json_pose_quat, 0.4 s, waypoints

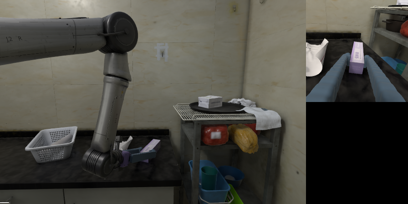R 182 -825 45, 35 -86 -36, -93 -38 0, 51. Camera -461 -223 489, 69 -71 -17, -72 -69 -1
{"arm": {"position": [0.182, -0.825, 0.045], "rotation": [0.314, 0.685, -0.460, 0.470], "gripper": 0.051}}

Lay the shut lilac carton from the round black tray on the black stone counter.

{"arm": {"gripper": 0.091}}
